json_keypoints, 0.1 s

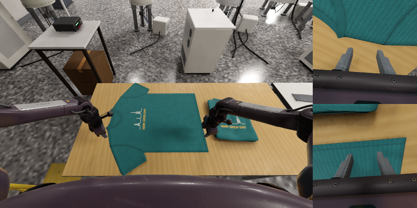R 451 -318 72, 0 0 -100, -100 -1 0, 50. L 435 327 98, -1 0 -100, -88 -48 1, 50. Base. Head 0 54. Camera 129 0 832, 58 0 -81, 0 -100 0
{"right": {"points": [451.1, -317.5, 191.8, 485.9, -317.7, 71.7, 415.6, -318.1, 71.9]}, "left": {"points": [435.4, 326.6, 218.3, 403.9, 309.8, 98.5, 465.4, 343.2, 98.1]}, "base": [0.0, 0.0, 0.000], "head": [-0.001, 0.948]}

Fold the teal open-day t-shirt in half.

{"right": {"points": [450.6, -317.4, 180.6, 485.5, -317.7, 60.5, 415.1, -318.1, 60.6]}, "left": {"points": [438.5, 321.0, 199.0, 405.4, 308.9, 79.1, 471.1, 333.2, 79.0]}, "base": [0.0, -0.3, 0.000]}
